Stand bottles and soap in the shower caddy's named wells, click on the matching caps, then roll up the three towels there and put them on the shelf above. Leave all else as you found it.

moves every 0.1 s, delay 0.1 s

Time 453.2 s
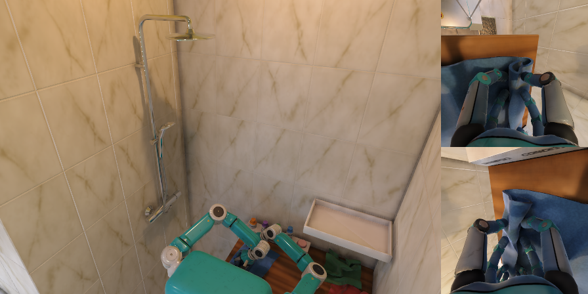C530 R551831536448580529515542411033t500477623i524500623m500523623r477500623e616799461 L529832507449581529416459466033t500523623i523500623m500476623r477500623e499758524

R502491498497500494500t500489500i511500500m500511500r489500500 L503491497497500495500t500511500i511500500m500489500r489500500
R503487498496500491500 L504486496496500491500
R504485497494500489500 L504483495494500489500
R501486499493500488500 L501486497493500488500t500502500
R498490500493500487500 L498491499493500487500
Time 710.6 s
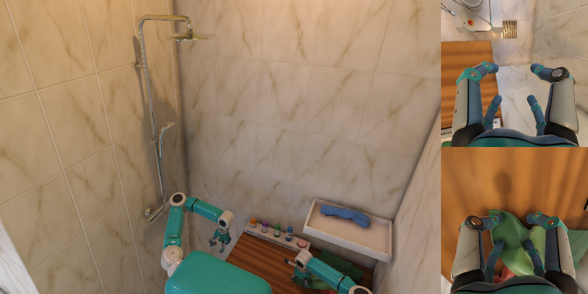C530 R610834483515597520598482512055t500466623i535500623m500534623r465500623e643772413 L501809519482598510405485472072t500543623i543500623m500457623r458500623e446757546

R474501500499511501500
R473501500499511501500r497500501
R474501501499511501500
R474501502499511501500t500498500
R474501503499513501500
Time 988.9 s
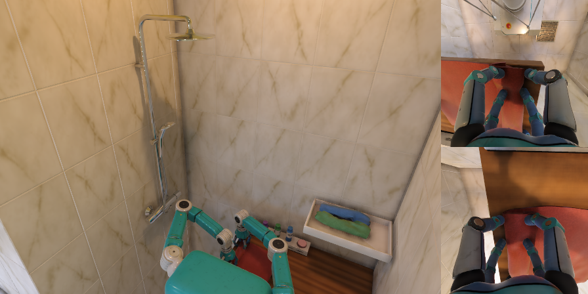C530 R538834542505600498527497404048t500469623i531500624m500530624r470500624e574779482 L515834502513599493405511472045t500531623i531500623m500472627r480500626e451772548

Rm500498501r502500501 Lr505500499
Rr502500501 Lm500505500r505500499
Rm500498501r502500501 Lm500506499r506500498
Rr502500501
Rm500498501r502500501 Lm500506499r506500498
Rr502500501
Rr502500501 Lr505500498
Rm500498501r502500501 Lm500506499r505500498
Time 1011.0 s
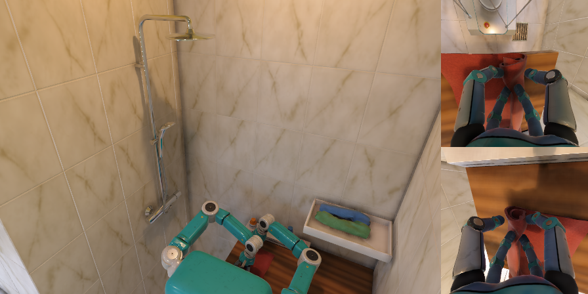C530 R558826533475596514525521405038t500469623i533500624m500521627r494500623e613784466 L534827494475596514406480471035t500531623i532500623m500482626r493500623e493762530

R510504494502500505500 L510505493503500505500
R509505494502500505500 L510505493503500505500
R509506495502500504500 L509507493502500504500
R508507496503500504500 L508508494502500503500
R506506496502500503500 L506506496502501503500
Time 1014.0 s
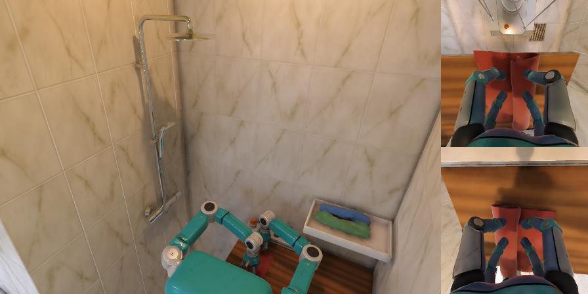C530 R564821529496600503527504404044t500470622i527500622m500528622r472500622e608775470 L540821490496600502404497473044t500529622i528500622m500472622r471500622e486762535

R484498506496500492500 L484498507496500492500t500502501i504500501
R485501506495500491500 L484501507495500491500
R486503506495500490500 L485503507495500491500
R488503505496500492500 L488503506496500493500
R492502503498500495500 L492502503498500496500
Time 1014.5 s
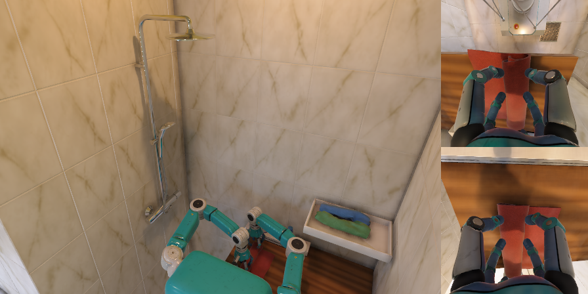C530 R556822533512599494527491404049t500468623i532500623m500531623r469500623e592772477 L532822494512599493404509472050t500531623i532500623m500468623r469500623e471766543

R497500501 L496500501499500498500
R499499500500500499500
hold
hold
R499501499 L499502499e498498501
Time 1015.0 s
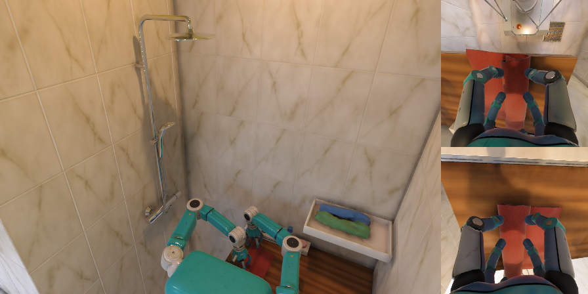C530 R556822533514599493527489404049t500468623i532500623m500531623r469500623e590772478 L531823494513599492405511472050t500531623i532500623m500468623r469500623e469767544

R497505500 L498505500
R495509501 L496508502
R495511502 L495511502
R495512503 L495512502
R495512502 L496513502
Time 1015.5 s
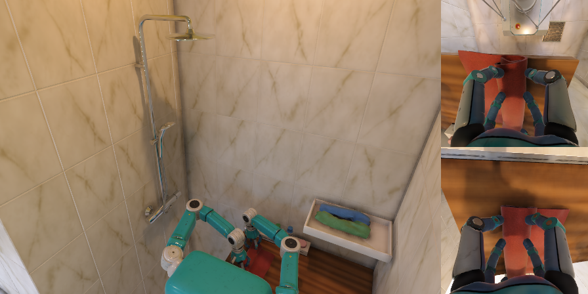C530 R554828534514599493527489404049t500468623i532500623m500531623r469500623e587775479 L530828495513599492405511472050t500531623i532500623m500468623r469500623e467769545

R496513501 L497513501
R498513500 L498513500
R499510499 L499510499
R499506499 L500507499
R500503499m500501500
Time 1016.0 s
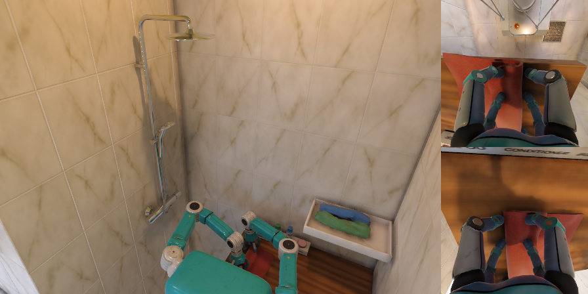C530 R553834535514599493527489404049t500468623i532500623m500531623r469500623e586778479 L529834496514599492405511472050t500531623i531500623m500468623r469500623e466773545

Lm500500501
hold
Li501500501
Lm500503501r503500501
hold
Lm500503501r503500501
Rt500500501m500502501 Lm500503501r503500501
Lm500503501r503500501
Lm500503501r503500501
Lm500503501r503500501
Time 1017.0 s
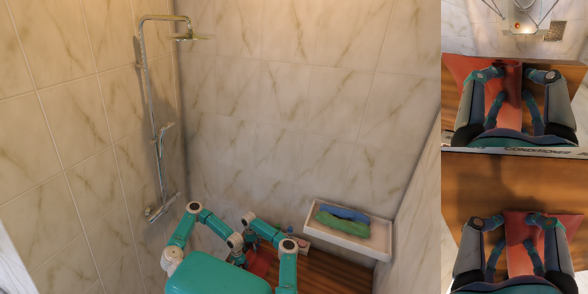C530 R553834535514599493527489404050t500468624i532500623m500531623r469500623e586778479 L529834496514599492405512472048t500532623i531500623m500470625r474500625e466773545

Lm500504501r504500501
Rm500502501
Rt500500499 Lr504500501
L499502499m500504501
Lr504500500
Lr505500499
Rm500498501r502500501 Lr506500499
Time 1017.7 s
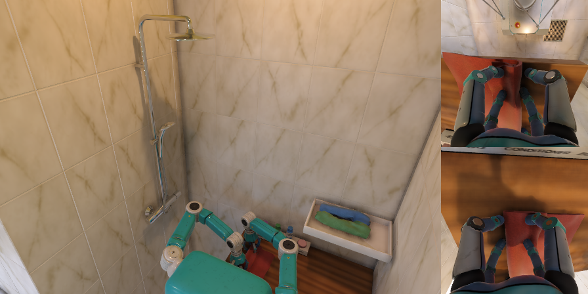C530 R553834535514599493527489404049t500468623i532500623m500531623r469500623e586778479 L529834496515599493405512472047t500532623i532500623m500471627r480500626e466773545

Lm500504500r506500499
Rm500498501 Lr506500499
Rm500498501r502500501 Lr506500498
Rr502500501 Lm500505500r506500498
Rm500498501r502500501 Lr506500498
Rr502500501 Lr506500498
Rm500498501r502500501 Lm500506500r506500498
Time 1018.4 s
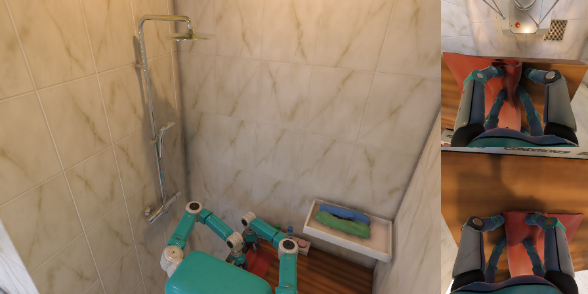C530 R553834535514599493527489404048t500468623i532500623m500530625r472500626e586778479 L529834496515599493405512472046t500531623i532500623m500472627r489500624e466773545

Rr502500501 Lr506500498
Rr502500500 Lm500506499
Rr502500500 Lm500507499r505500498
Rr502500500
Rr502500500
Rr502500500
Rm500494498r505500498
Rm500498500r502500500
Rm500498500r503500500
Rm500498500r503500500
Rr503500500
hold
Rm500498501r503500500
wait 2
Rr503500500
Rr503500500
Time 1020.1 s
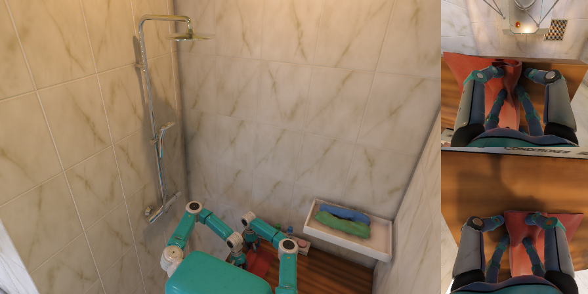C530 R553833534514599492527489404047t500468623i532500623m500529625r481500626e586778479 L529834496515599493405512472046t500531623i532500623m500472628r491500624e466773545

Rr504500499
Rr504500499
Rr505500499
Rm500494498r505500498
Rm500497501r504500499
Rr504500499
hold
Rr504500499
Rr504500499
Rr504500499
Rr504500498
Rr504500498
Rr504500498
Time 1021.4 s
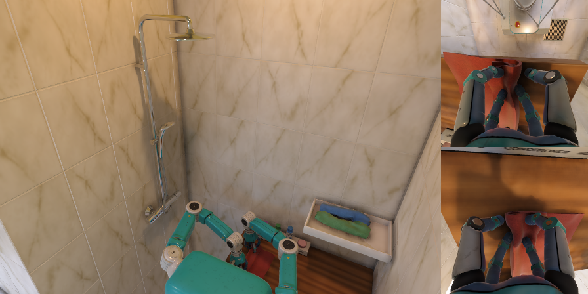C530 R553833534514599492527489404047t500469623i532500623m500529626r489500624e586778479 L529834496515599493405512472046t500531623i532500623m500472628r491500624e466773545

hold
Rr503500499
Rr503500499
hold
R500502500r503500499
R500501500r503500499 L499502499
Rr503500499 L499501499
R500500500r503500499 L499501500m500507499
L498501500
R500500500 L498500500
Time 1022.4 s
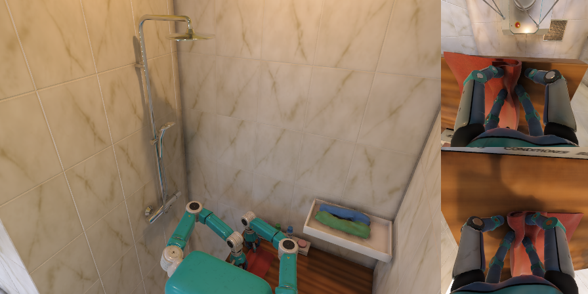C530 R553833534514599492527489404046t500469623i532500623m500529627r493500623e586778479 L529833496514599493405512472045t500531623i532500624m500473628r491500624e466772545

Lm500507498
Lm500508498
hold
L499501499
Rm500497499
Rm500497500
hold
hold
hold
Rm500497500
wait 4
R498500501 L498500500
R497499502501500501500 L496499501
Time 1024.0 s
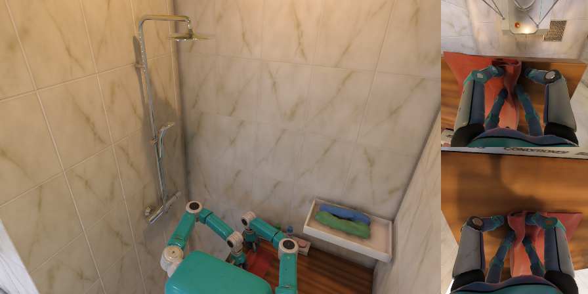C530 R553833535514599492527489404046t500469623i532500623m500529627r493500623e586777480 L529833496514599493405512472044t500531623i532500624m500474628r492500624e466772546

R497498502 L495499501
R497498502m500496500 L496499501500500502500
R496498503501500501500 L496498501
R496497503 L496498501
R497497502m500495499 L496498501501500501500
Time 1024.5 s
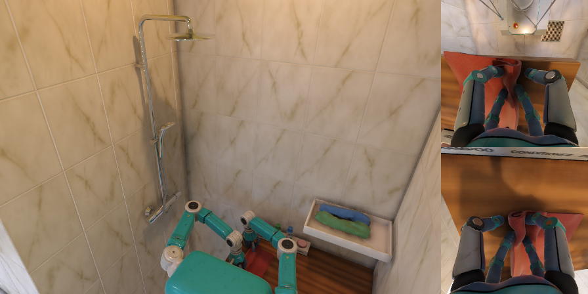C530 R551832536513599493527490404047t500469623i532500623m500529628r493500623e584777480 L527833497513599493404510472044t500531623i532500624m500474627r492500624e464772546

R497497502 L496498501
R498498501m500495499
Rm500495499 Lm500507499
hold
Rm500495499
R499499500500500501500 Lm500508498
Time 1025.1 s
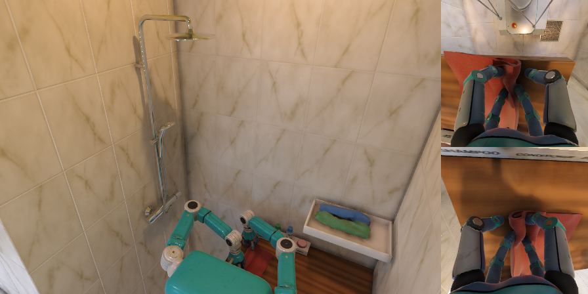C530 R550832537513599493527490404045t500469623i532500623m500527628r494500623e583777480 L526832498512599493404510472043t500531623i532500624m500475628r492500623e464771546

R498499501m500495499 L497499501500500501500
R496499502501500501500 L495499502m500508498
R492498504502500502500 L492498504501500502500
R490498505502500502500m500495499 L489498505502500503500m500508498
R489498506502500502500 L488498505502500503500
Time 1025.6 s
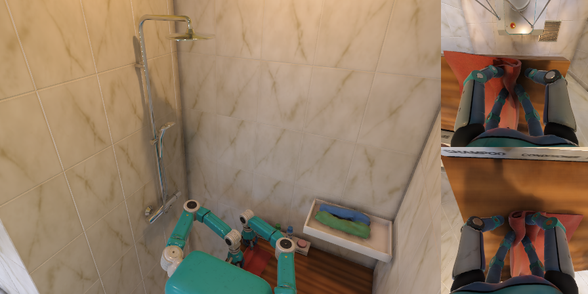C530 R548831538510599495527492404044t500469623i532500623m500526627r494500623e581777481 L524832499510599494404508472042t500531623i532500624m500476628r492500623e462770546

R489497506502500503500 L489498505501500503500m500508498
R491494505502499503500m500495499 L492495504501500503500
R495491503502500503500 L496491502502500503500m500508498
R499489500502500503500m500495499 L500489499502500503500m500508498
R504488497502500503500m500495499 L504488497502500504500m500508498
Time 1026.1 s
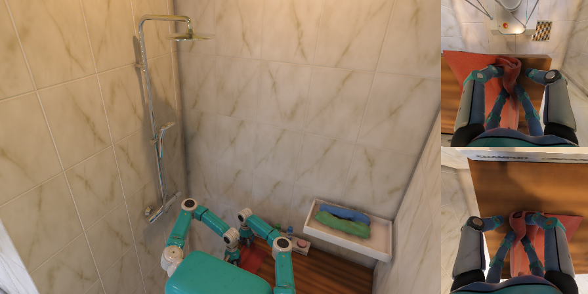C530 R544829541505600498527497404042t500469623i532500623m500524627r494500623e580776481 L520830502505600497404504473040t500531623i532500624m500478627r493500623e461767546

R508489496502500505500m500495499 L508490495502500505500
R510491495503500507500m500495499 L510492493503500506500m500508497
R511493494504500507500m500495499 L511493493504500507500m500508497
R511494492504500507500m500495499 L511494493504500507500m500508497
R511494493504500508500m500495499 L511495493504500507500
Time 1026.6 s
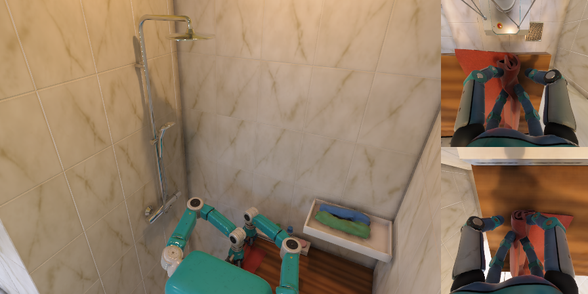C530 R548825539495600504527505404039t500469623i532500623m500521627r494500623e593776477 L525825499494600503404495473038t500531623i532500624m500480627r493500623e473763542

R511495493503500508500m500495499 L511496493504500507500
R512497493503500507500m500495498e524511488 L511497492504500507500
R512498493504500506500m500494498 L511498492504500507500
R512499493504500506500 L511500492504500506500
R512500493503500506500 L511501492503500506500
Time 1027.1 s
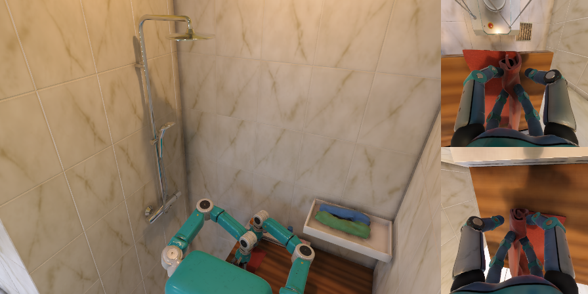C530 R554824535482598511526515405038t500469623i532500623m500520627r494500623e606781471 L530824496481598510405485472038t500532623i532500624m500480627r493500623e486761535

R511502493503500506500 L511502493503500505500
R511503493502500505500 L510504493503500505500
R511504494502500504500 L510505493503500504500
R510504494503500504500 L510505493502500504500
R510505494503500505500 L510505494502500504500
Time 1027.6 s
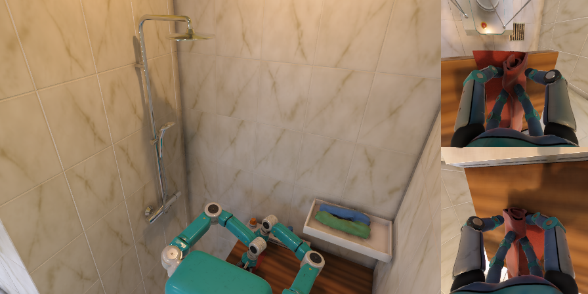C530 R560826532473595516524522406038t500469623i532500623m500520627r493500623e615785464 L536827493472595516407478471038t500532623i532500624m500480627r493500623e496762528

R510506494502500505500 L509506494502500504500
R509507495502500504500 L508507494502500504500
R508508496502500503500 L507508494502500503500
R506506496502500503500 L506506495502500503500
R504504497 L504504497
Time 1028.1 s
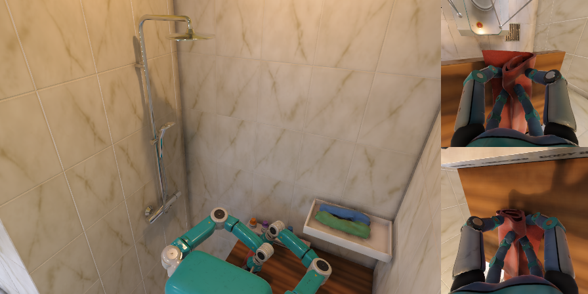C530 R565831529465592520522529407038t500469623i532500623m500520627r493500623e621791458 L541831490465592519409471469038t500532623i532500624m500480627r492500623e503765521

L502502498
R500500500500500500500 L500500499
hold
hold
R502498498499500498500t500503501i497500500m500506497r488500501 L501498498499500498500t500496500i495500500m500496497r488500501
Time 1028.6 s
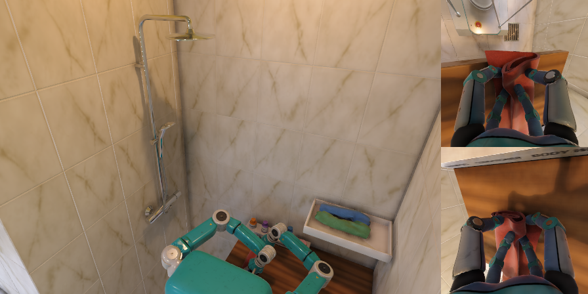C530 R565831529465591520522529407038t500469623i532500623m500520627r493500623e621791457 L542832490464591519409471469038t500532623i532500624m500480627r492500623e504766521

R503497498497500495500t500494501i505500500m500521495r463500499 L502497496497500495500t500505500i504500500m500481495r465500498
R503497498496500493500t500486500i513500500m500532493r451500495 L502497496496500493500t500514500i513500500m500470493r452500495
R502497497496500492500m500524497r463500496 L502497497496500492500m500474496r455500492
R503495497496500491500m500511500r487500499 L503495497496500491500i510500499m500488499r482500498e491496509
R503494497496500492500m500501502r502500502e496492504 L503494497496500492500m500498501r501500502e491495508
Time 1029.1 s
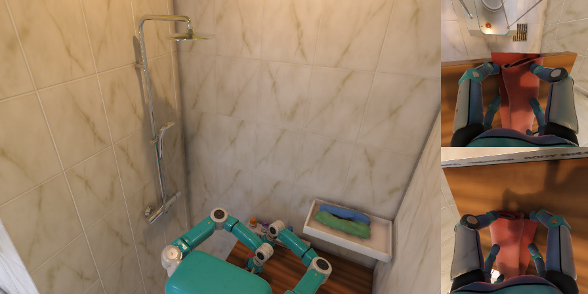C530 R568830528476596514525520405078t500456623i543500623m500547621r449500621e619786460 L543831488476596513406481471077t500544623i543500624m500453621r445500619e500765524

R501495498497500495500e495494506 L501495498m500502502r509500504
Rm500498501 L500498498499500499500i501500500r508500503
hold
Rr501500500
Rt500504500i496500500m500496500r504500500 L499498500500500499500t500496500i496500500m500504500r504500500
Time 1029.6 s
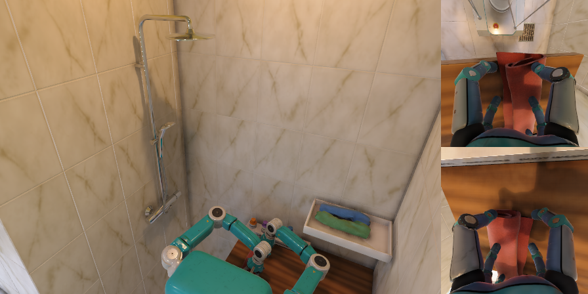C530 R568829527480597511526516405076t500455623i544500623m500545623r454500623e618785462 L544830487480597511406484472076t500545623i545500623m500455623r454500623e499764525

R500496500500500499500t500512500i488500500m500488500r512500500 L499496500t500488500i488500500m500512500r512500500
R499491500499500497500t500512500i488500500m500488500r512500500 L500492500499500498500t500488500i488500500m500512500r512500500
R499485499498500495500t500501500i497500500m500498500r503500500 L500486499498500496500t500498500i497500500m500503500r503500500
R499482499497500494500t500505499i492500498m500492498r508500498 L499482499497500494500t500493498i490500498m500510498r510500498
R495483500496500493500t500501500i498500500m500498500r501500500 L495482501496500493500t500498500i498500500m500502500r502500500
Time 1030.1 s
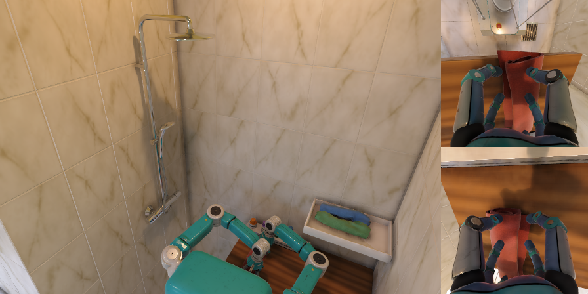C530 R568824527486599508526512404058t500464623i534500623m500536623r464500623e616780464 L544825488486599508405488472056t500534623i535500623m500465623r465500623e496762528

R490485501496500493500t500506499i493500499m500493499r506500499 L491485503496500493500t500492498i491500498m500509498r509500498
R485489503496500493500t500502501i500500501m500499501r501500501 L487489506496500493500t500500501i500500501m500500501r500500501
R483492503497500493500t500502499i496500499m500496499r504500499 L485492507496500493500
R482496504497500492500t500499501i502500501m500501501r500500501 L483495508496500492500t500503501r498500501
R482498505496500492500t500499500i501500500m500501500 L482498508496500492500
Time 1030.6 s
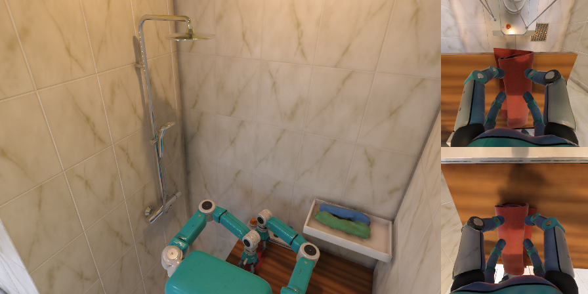C530 R561820529499600501527501404048t500469623i530500623m500530623r469500622e605774472 L538820491499600500404500472049t500531623i531500623m500469623r468500623e483761537

R482501507495500491500 L483501508495500492500
R483503508495500491500i501500500 L484503508495500492500
R487504506496500493500 L487503506497500493500
R491502503498500495500 L491502504498500495500
R496500501
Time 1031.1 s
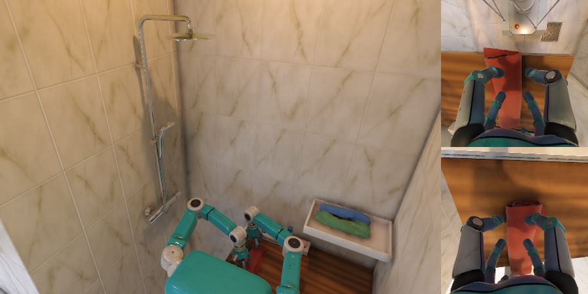C530 R554821532513599493527490404050t500468623i531500623m500532623r468500623e590772478 L531822495513599493405510472050t500532623i531500623m500469623r468500623e468766544

R498499500500500499500
L500499499
hold
R501498499
R503499498501500502500 L503499498501500501500
R506499496502500504500 L507499495502500504500
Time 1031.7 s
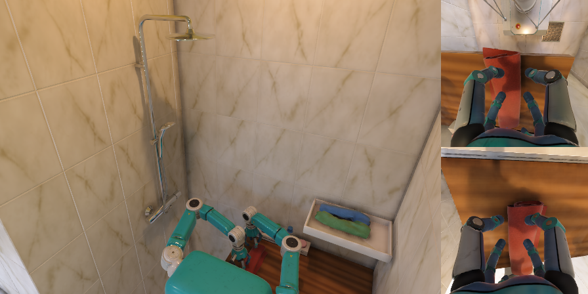C530 R554821533514599493526489404050t500468623i531500623m500532623r468500623e590772478 L531822495513599493405510472050t500532623i531500623m500469623r468500623e469766544

R511500493504500507500 L512500492503500507500
R516499491505500510500 L516500491505500509500
R517500491506500511500 L518501491506500509500
R517500491506500510500 L518501490505500510500
R516502491505500510500 L517501490505500510500
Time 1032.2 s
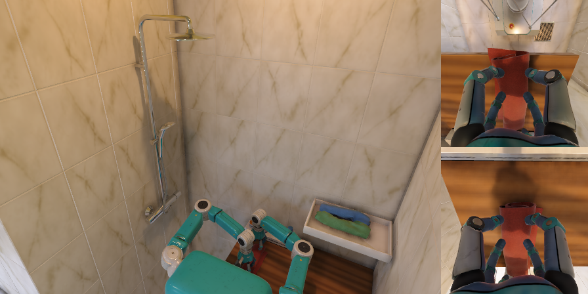C530 R561822529498600502527502404050t500468623i531500623m500532623r468500623e607776470 L538823491499600501404499472050t500532623i531500623m500469623r468500623e485763536

R515504492504500509500 L516503491505500509500
R510509494503500506500 L512508493504500506500
R505513497 L507514496
R501516499 L503517498
R500516499 L501517499
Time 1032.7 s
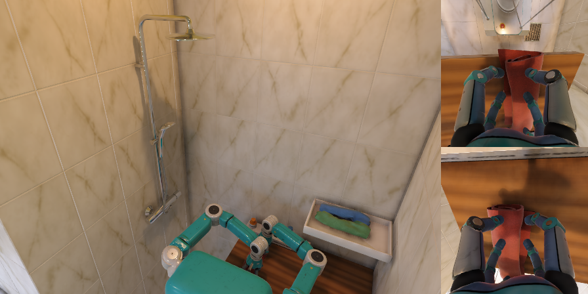C530 R566828526488599507527511404050t500468623i531500623m500532623r468500623e615782465 L544828488487599507405489472050t500532623i531500623m500469623r468500623e495765529

R500513499 L500514499
R500508499 L500509499
L500504499
R500501499
Lt500499500
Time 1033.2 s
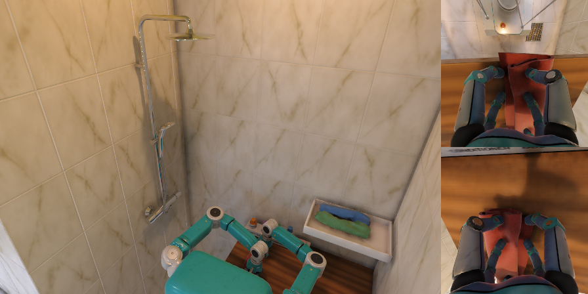C530 R566833526488599508527511404050t500468623i531500623m500532623r468500623e615784464 L545833488487599507405490472050t500532623i531500623m500469623r468500623e496768529

L499501500
Lm500504501r504500501
Rt500500501
hold
Lm500503501r503500501
Lm500503501r503500501
Lm500503501
Lm500503501
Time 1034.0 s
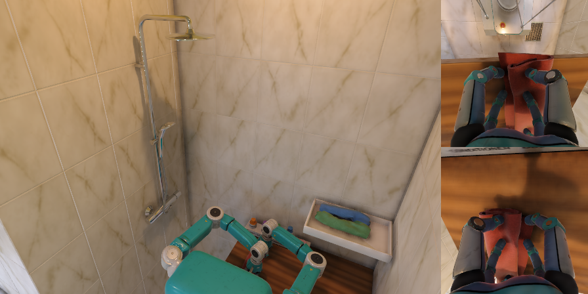C530 R566833526488599508527511404050t500468624i531500623m500532623r468500623e615784464 L544833488487599507405490472044t500532623i531500623m500474625r469500625e496768529

Lm500504501r503500501
hold
Rt500500499r499500500 Lm500504501
Lm500504500r504500501
Lm500505500
Lm500506499
